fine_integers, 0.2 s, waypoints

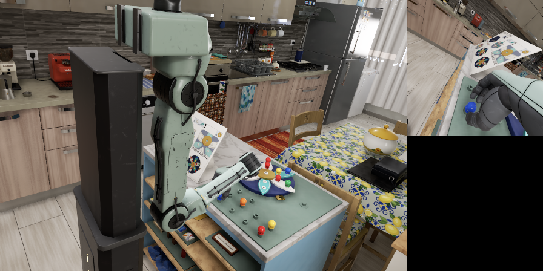R 407 136 56, 1 5 -100, 19 98 5, 34, tips 19 30 148, 30 82 150, 8 83 150, -13 49 80. Base. Camera -307 -632 812, 55 72 -43, 82 -56 11
40709,13598,5628,3053,31241,733,3351,1922,2999,14849,3040,8238,15032,786,8282,15006,-1336,4854,7961,0,0,0

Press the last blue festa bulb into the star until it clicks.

40684,13601,4173,3234,31186,783,3397,1907,2999,14849,3045,8410,15013,783,8264,14972,-1334,4864,7918,26,-1,8
